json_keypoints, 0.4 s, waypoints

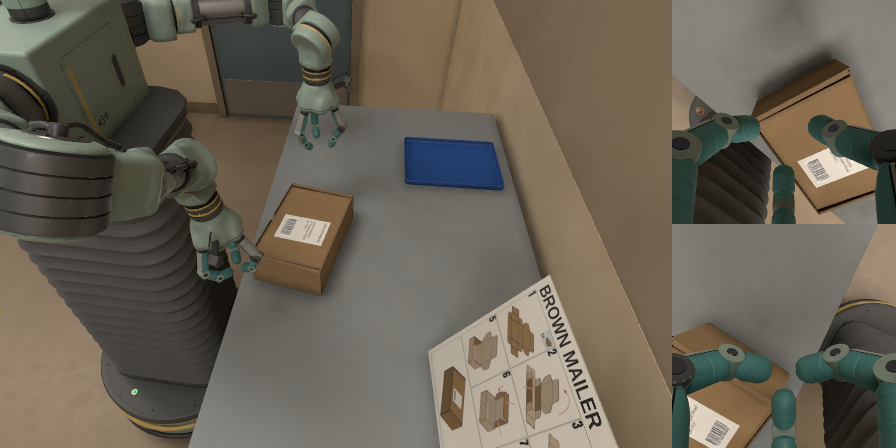R 378 -194 157, 21 -3 -98, -97 16 -21, 20, tips 0 -18 133, 16 9 133, -16 9 132. L 478 158 223, 0 -1 -100, 99 -16 0, 42, tips 0 29 147, 25 -14 147, -25 -15 146. Base. Camera 632 -672 802, -9 69 -72, 99 14 0
{"right": {"points": [353.2, -190.2, 274.5, 397.3, -197.5, 161.3, 358.5, -191.1, 152.9], "thumb": [0.0, -18.2, 132.6], "index": [15.7, 9.0, 132.6], "middle": [-15.7, 8.9, 132.3]}, "left": {"points": [478.0, 158.9, 342.8, 508.6, 153.2, 222.9, 447.8, 163.2, 222.7], "thumb": [0.0, 29.1, 147.1], "index": [24.7, -14.5, 146.6], "middle": [-24.7, -14.6, 146.1]}, "base": [0.0, 0.0, 0.000]}

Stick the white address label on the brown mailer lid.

{"right": {"points": [353.8, -190.9, 273.4, 398.0, -198.1, 160.2, 359.0, -191.7, 151.8], "index": [15.1, 8.9, 132.4], "middle": [-16.2, 9.2, 132.0]}, "left": {"points": [479.4, 163.2, 343.3, 509.9, 158.0, 223.3, 449.1, 168.1, 223.3], "thumb": [0.0, 29.0, 147.1], "index": [25.4, -14.2, 146.1], "middle": [-24.8, -14.8, 146.1]}, "base": [0.0, -0.1, 0.000]}
